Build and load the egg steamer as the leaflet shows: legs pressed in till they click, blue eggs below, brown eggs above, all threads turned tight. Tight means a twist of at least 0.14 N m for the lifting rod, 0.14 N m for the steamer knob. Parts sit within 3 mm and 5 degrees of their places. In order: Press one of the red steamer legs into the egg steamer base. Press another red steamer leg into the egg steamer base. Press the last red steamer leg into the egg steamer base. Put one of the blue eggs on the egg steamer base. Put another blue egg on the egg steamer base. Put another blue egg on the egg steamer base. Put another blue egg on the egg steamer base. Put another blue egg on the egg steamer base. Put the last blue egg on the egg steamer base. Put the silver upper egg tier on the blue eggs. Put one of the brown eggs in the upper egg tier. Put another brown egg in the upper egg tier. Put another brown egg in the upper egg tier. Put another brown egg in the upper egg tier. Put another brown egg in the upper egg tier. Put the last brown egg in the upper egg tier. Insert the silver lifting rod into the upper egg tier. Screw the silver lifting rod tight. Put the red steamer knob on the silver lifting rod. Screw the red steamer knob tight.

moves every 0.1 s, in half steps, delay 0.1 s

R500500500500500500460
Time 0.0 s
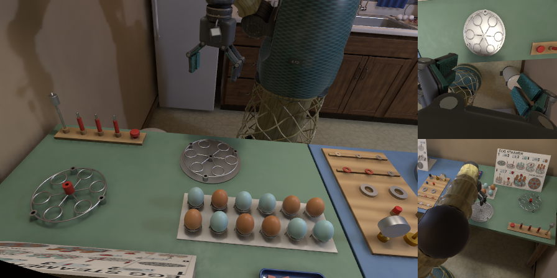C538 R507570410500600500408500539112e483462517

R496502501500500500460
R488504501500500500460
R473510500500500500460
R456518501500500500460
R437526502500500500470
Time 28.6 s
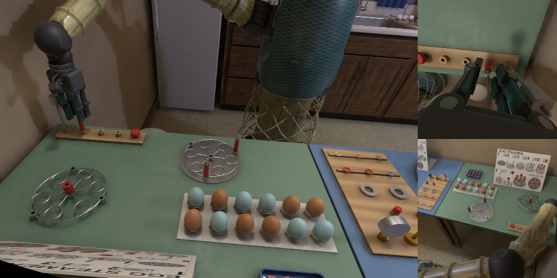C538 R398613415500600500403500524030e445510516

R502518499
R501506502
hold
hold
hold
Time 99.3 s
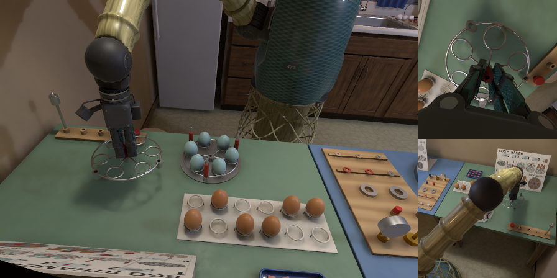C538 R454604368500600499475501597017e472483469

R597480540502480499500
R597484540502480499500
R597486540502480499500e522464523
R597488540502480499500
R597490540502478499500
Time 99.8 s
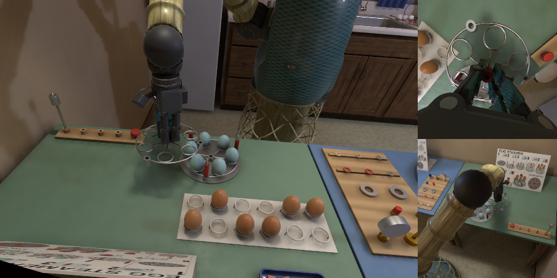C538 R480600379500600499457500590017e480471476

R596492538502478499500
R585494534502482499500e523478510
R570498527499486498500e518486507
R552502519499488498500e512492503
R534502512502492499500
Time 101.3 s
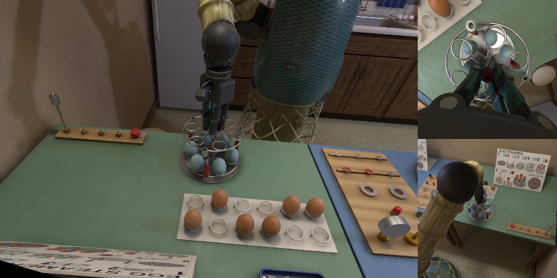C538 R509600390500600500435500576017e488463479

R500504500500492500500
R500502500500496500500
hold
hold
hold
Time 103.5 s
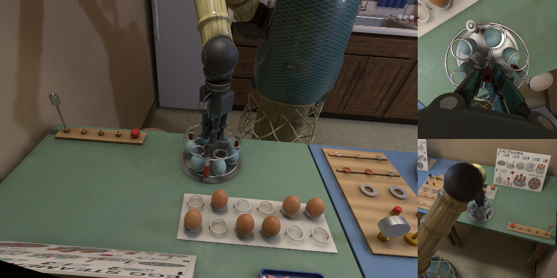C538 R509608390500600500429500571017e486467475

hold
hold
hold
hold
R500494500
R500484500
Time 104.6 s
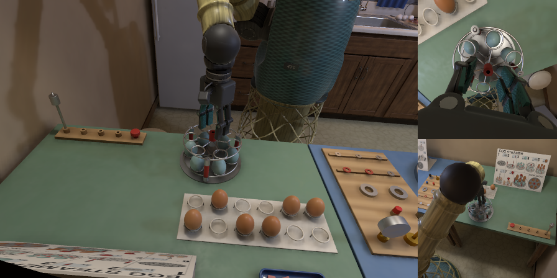C538 R509599389500600500430500571053e487464478

R511498424500516500500e523520448
R514512409500518500500e530530427
R516526401500518500500e533542418
R512536399498518501500e532550416
R510542403498518501500
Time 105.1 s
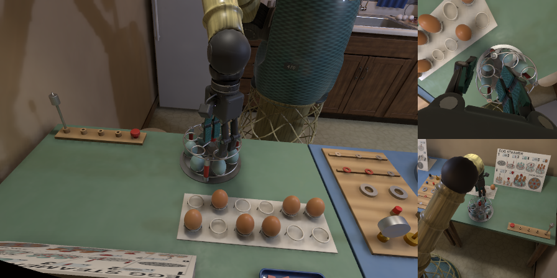C538 R512599368501600501441500581053e494470463

R508542414498518501500
R506540431497518500500
R503532450497516500500
R500522470498510501500
R501512484498506501500
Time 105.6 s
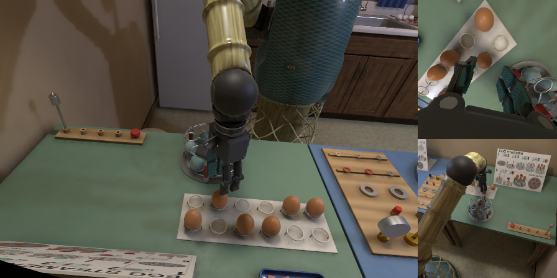C538 R514610347501600501455500590053e501484445

R501504494
hold
hold
hold
R500506500
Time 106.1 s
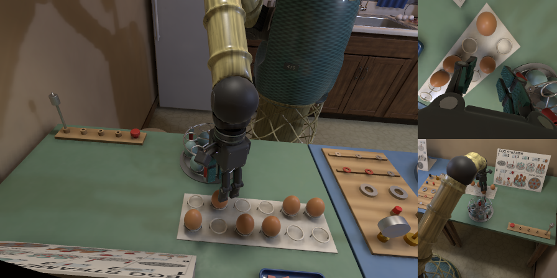C538 R514611345500600500458500591053e502485444

R500514500
R500528500e491516492
R500538500
R500544500
R500542500
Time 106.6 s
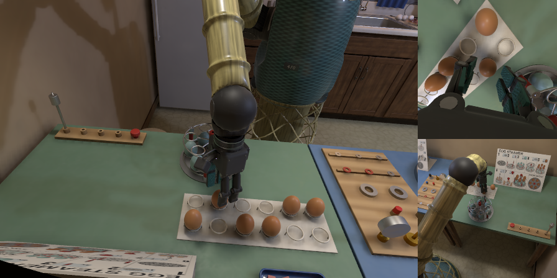C538 R514618345500600500458500591053e501489441

R502532499
R500520500
R501508502
hold
hold
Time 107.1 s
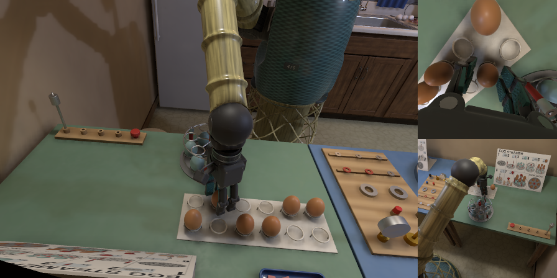C538 R514625345500600500458500591053e502492439

hold
R500500500500500500486
hold
hold
hold
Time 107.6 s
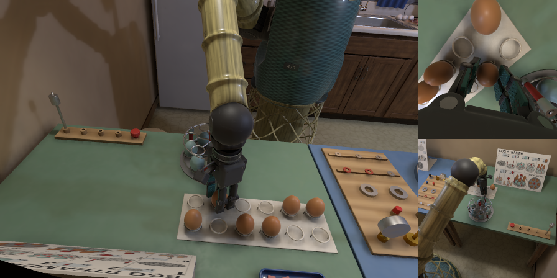C538 R514625345500600500458500591041e502492439

R500498500
R500490500
R500478500500502500500
R499460506500504500500
R499444516500504500500e496464531
R498432537500506500500e490448547
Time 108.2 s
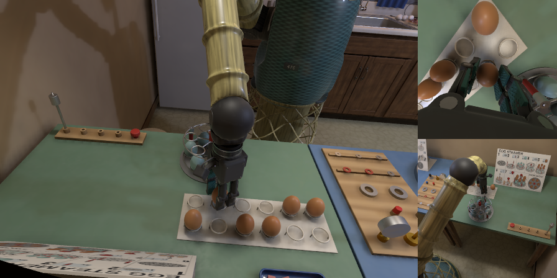C538 R514620346500600500459500591041e502489441

R494430559500508500500
R490436577500508500500
R490446590502508499500
R485456596502508499500e484438579
R483464600502508499500e484444582
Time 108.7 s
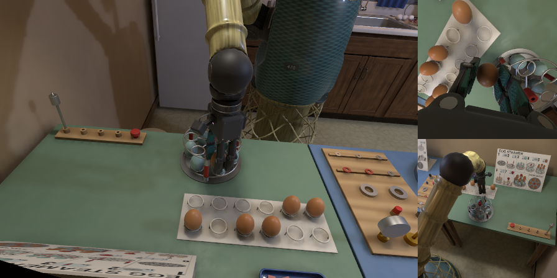C538 R512603362500600499465501594041e500472457

R482470603503508500500e488448581
R482472603503508500500e490452580
R483474600503508500500e490454580
R479478596502508499500e490460580
R481480582502508499500e493468570
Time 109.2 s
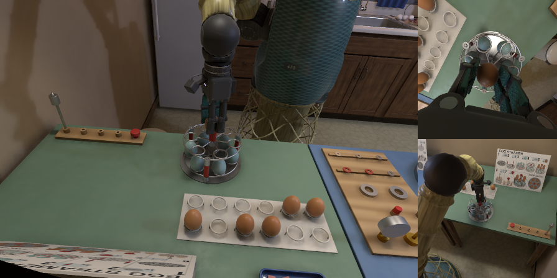C538 R507595390500600499472501596041e497457480

R485484566501506502500e495476556
R489490546501504502500e496486538
R492494526503502500500e497492522
R496496511
hold
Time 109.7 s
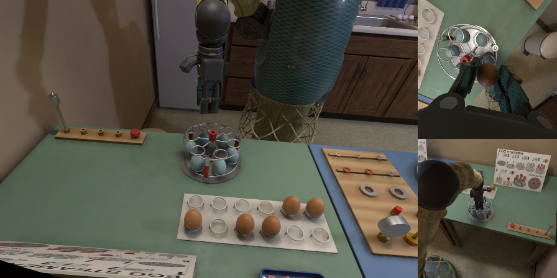C538 R503591405500600499477501597041e495452494

hold
R503506500
R503516500
R503532500
R503544500
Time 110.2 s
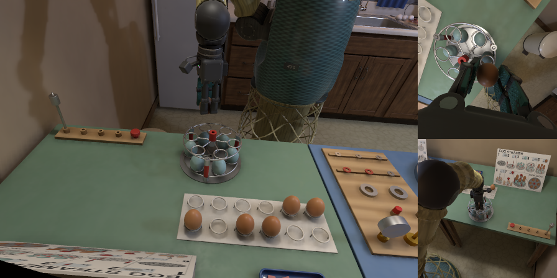C538 R503592406500600500477500597041e495452493

R502550499
R500548500
R501538502e497516472
R502526499e496512481
R500520500e498510484
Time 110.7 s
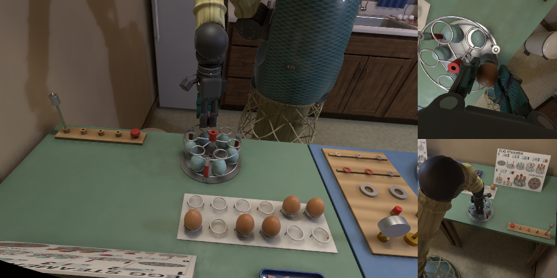C538 R503605406500600500477500597041e495456484

R500514500e502506489
R502506499e501504494
R503502500
hold
hold
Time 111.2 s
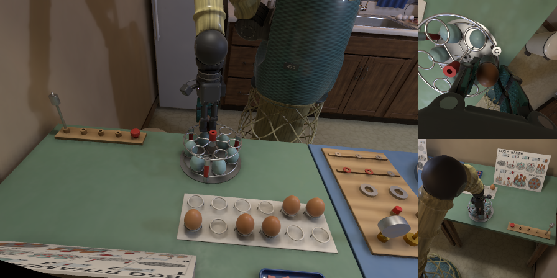C538 R503608406500600500477500597041e495457482

R502500499
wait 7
R500500500500500500512
hold
hold
hold
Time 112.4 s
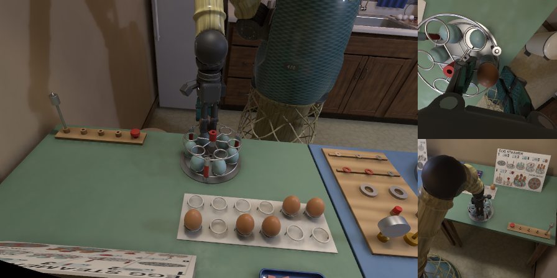C538 R503608406500600500477500597053e496457482

R502496499
R502490499
R502480499
R503462500
R506448498
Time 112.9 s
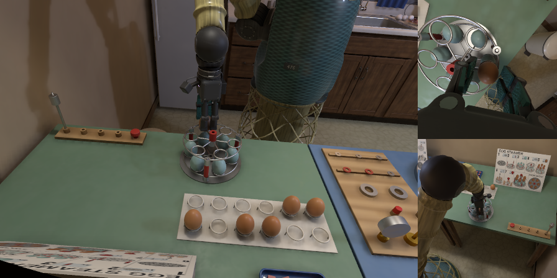C538 R503605406500600500477500597053e496456483

R515444494e506484531
R528450484
R541468472
R556484458
R568502447e536508448
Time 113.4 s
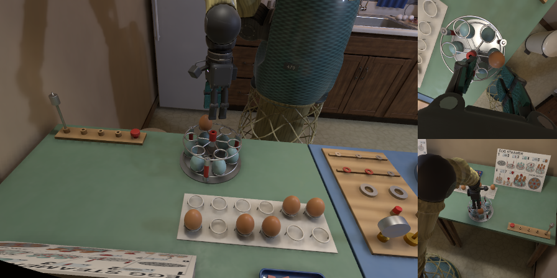C538 R511593401500600500477500597053e500452488

R575512436e536516435
R574522432
R573526430
R572528429
R569528426e539536428
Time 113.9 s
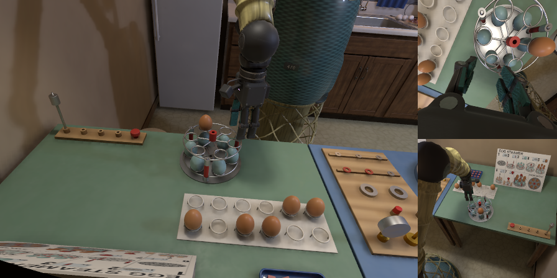C538 R531597383500600501477499597053e512456471

R565528424e536540431
R565530424e540542433
R564530422e541544434
R560528420e541548434
R554528419e539550438
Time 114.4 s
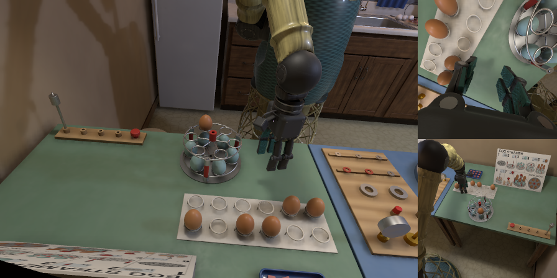C538 R549605362500600501477499597053e524467451

R550526423e535550444
R541520432
R529514446
R517510462
R508506477
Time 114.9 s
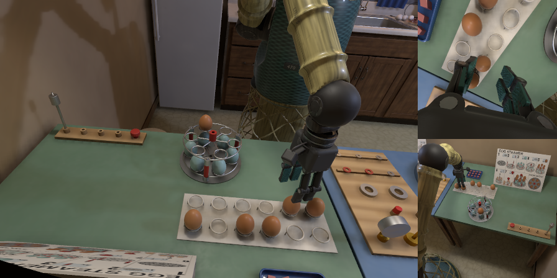C538 R560611344500600501477499597053e533480437

hold
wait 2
R500500500
hold
R500502500
hold
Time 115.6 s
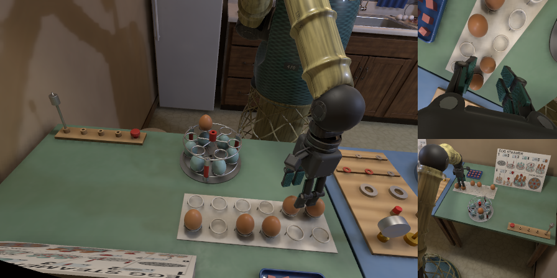C538 R561611342500600500477500597053e534482435

hold
R501502502
R501506502
R500514500
R500528500
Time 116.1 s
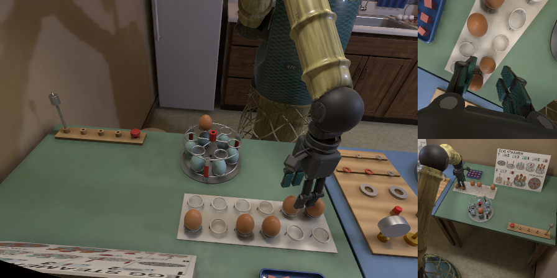C538 R561612343500600500477500597053e534482435

R500540500
R500544500
R500542500e494524485
R500532500e492518489
R500520500e498510494
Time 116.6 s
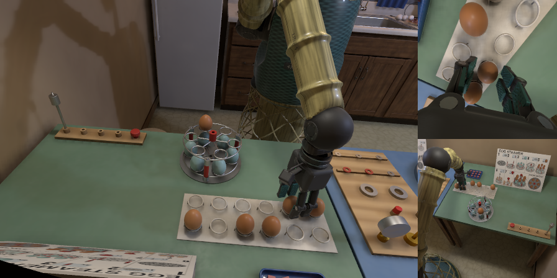C538 R560623342500600500477500597053e534487431

R501508502e500504497
hold
hold
hold
R500500500499500498486
hold
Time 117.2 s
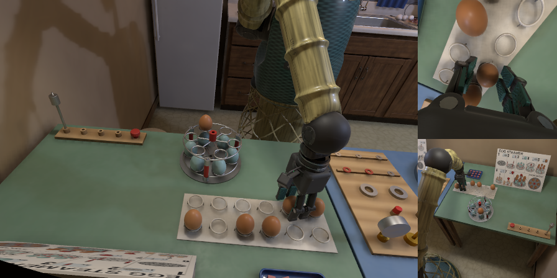C538 R560625343500600500477500597053e534489430

hold
hold
R502494499
R500486500500502500500
R498472504500504500500
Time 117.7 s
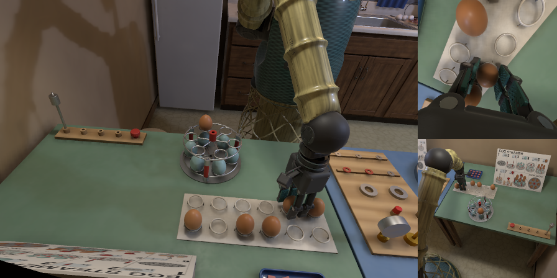C538 R560625342501600500477501597041e534489430

R494454509500506500500
R485442524500508500500
R471438544501512502500
R457442560501516502500
R448450571500516500500e470438563
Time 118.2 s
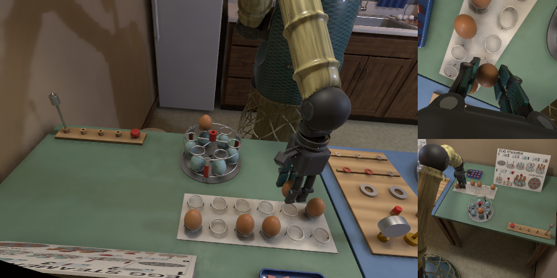C538 R556611349500600499486501599041e532475442

R444458579502516499500
R442464583502518499500
R444466582503518500500
R445470584501518502500e473452568
R442472586500518500500e470456570
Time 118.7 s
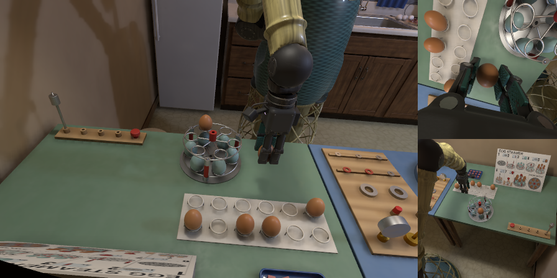C538 R542601369501600499500501600041e526462456

R439474586502516499500e476458571
R444474585503516500500e479462568
R447476582503518500500
R451478574501516502500
R458482561501512502500
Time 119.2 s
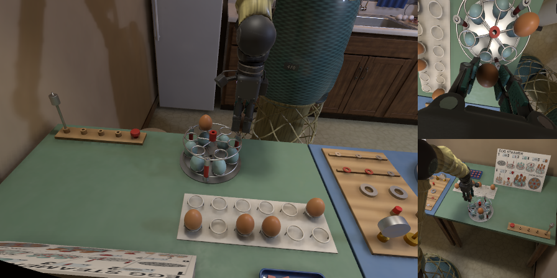C538 R527594392501600499517501599041e518450476

R471486544503508500500
R483490528503506500500
R490496517
hold
hold
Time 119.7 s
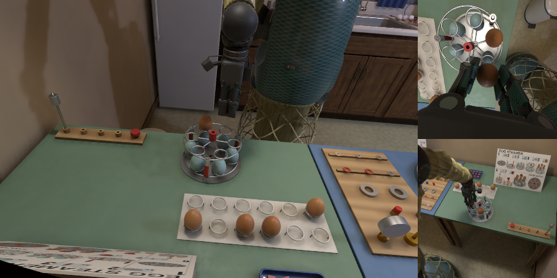C538 R519591403501600500524500597041e517446486

hold
hold
R502506499
R502516499e494506489
R502532499e494512479
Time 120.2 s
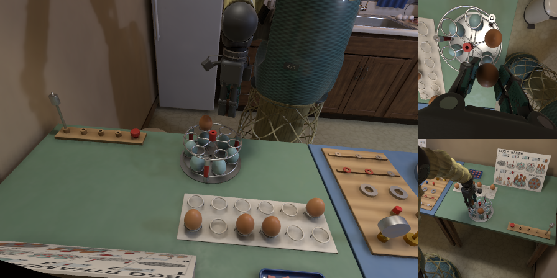C538 R519591403500600500524500597041e517446485

R500544500e499516468
R502550499e500518463
R502548499e500518463
R500540500e501516472
R498528501e500512480
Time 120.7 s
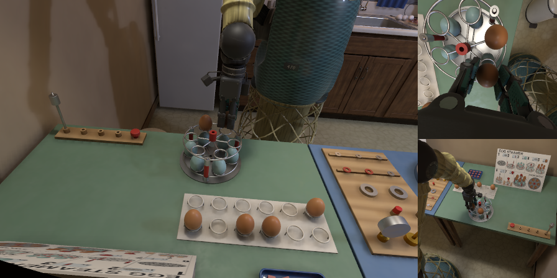C538 R520603403500600500524500597041e517451477

R501520502e500508487
R503514500e502506489
Re501502494
R500504500
hold
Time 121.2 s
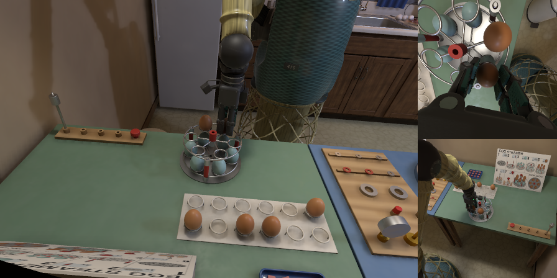C538 R519608403500600500524500597041e517453473

hold
R500500500
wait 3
R500500500500500500512
hold
hold
R502500499
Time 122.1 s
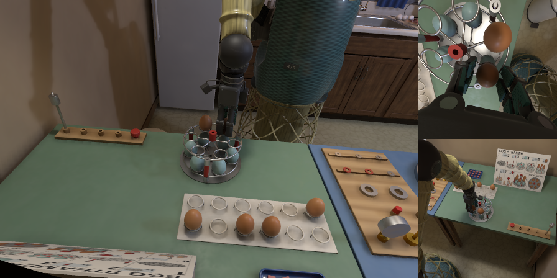C538 R519608403500600500524500597053e516453473

R502496499
R502490499
R500476500
R500454500
R500440497
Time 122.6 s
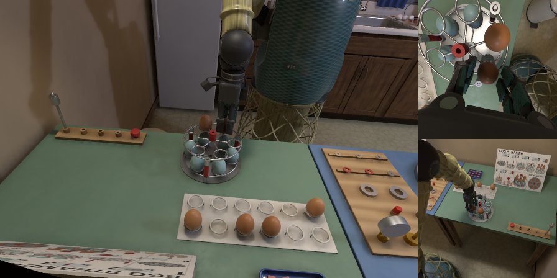C538 R519604403500600500524500597053e517452475

R497440490e498482537
R492454473e492492519
R487474452e488508491
R482492433500498500500e486522465
R478508414e485536444
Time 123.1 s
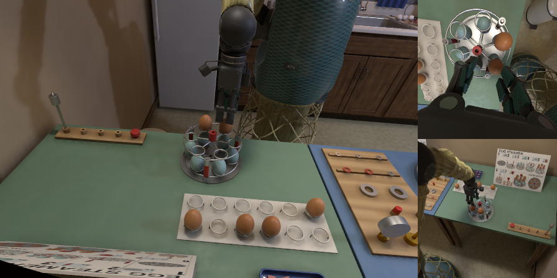C538 R517592395500600500524500597053e516449481

R472520403500498500500e483546430
R472526399500498500500e482554426
R470528397498498501500e483558428
R470530397498498501500e486562428
R470530397498498501500e486564428
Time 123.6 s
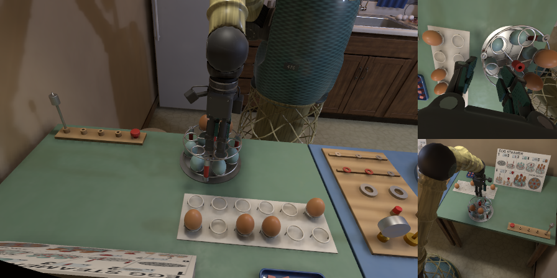C538 R510598368500600501522499598053e511462463

R469532398e488568431
R470532400497498500500e490572433
R470534403e489576436
R470532407498498501500e491576442
R476528421e494570449
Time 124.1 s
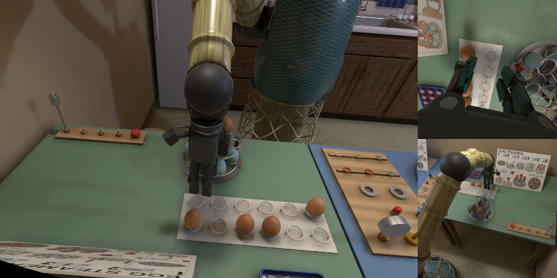C538 R501607341501600501520499598053e508481444

R481522442
R488516464
R493512480
hold
hold
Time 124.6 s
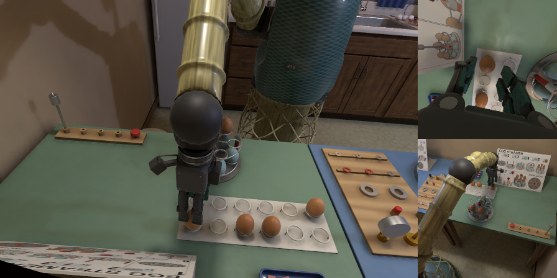C538 R498612330501600501520499598053e507495434

R501498502498498501500
hold
hold
R500506500
R500514500
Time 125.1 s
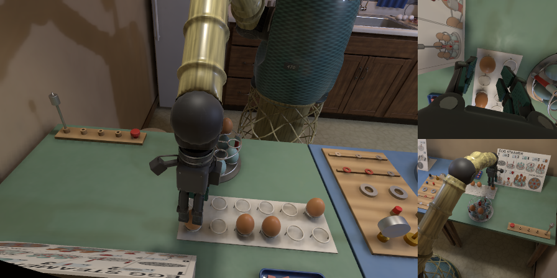C538 R498612330500600500519500598053e507495434

R500528500
R500538500500502500500
R500544500
R500544500
R500532500
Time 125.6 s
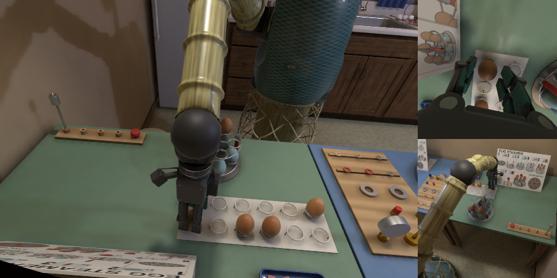C538 R497621330500600500520500598053e507499432

R500518500
R501508502
hold
hold
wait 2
R500500500500500500486
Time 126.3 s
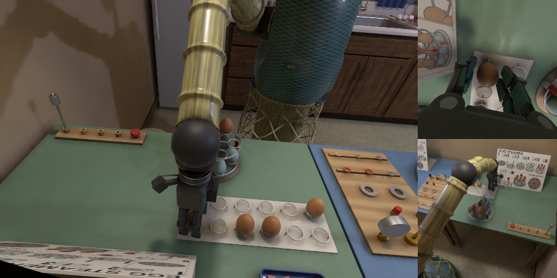C538 R497625330500600500520500598053e507502430

hold
hold
hold
R500496500
R500490500
R501478502500498500500
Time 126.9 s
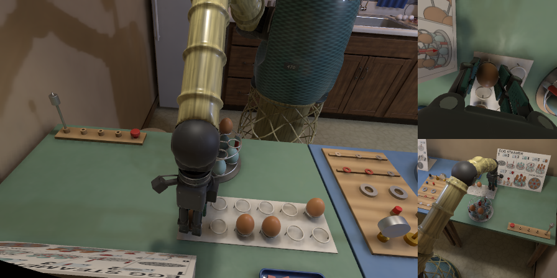C538 R497625330500600500520500598041e507502430

R502460509500494500500e490474520
R500444520500492500500
R497436542499488498500
R498436564499484498500
R495442584500480500500
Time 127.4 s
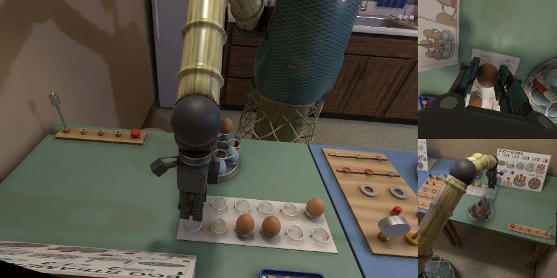C538 R497614334500600500514500599041e505492437

R495450596501480502500e475426576
R494458599502480499500
R494464602502480499500
R492466603503482500500
R492468603503482500500e474448585
